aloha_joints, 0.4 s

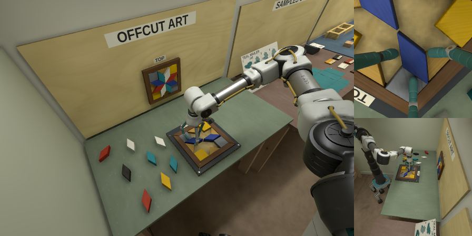R joints 74 94 -96 125 77 -71 -19, 358 -492 45, -1 0 -100, 61 80 0, 51, tips 0 -32 200, 28 15 200, -27 16 199. Torso joints 432. Base. Camera 302 43 788, 18 -66 -73, -98 -21 -5
[1.283, 1.637, -1.684, 2.181, 1.345, -1.234, -0.338, 0.29, 0.000, -0.032, 0.200, 0.028, 0.015, 0.200, -0.027, 0.016, 0.199, 0.432, 0.000, 0.000, 0.000]

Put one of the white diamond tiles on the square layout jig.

[1.309, 1.631, -1.643, 2.180, 1.384, -1.288, -0.344, 0.30, 0.000, -0.033, 0.200, 0.029, 0.016, 0.200, -0.028, 0.016, 0.199, 0.432, 0.000, 0.000, 0.000]
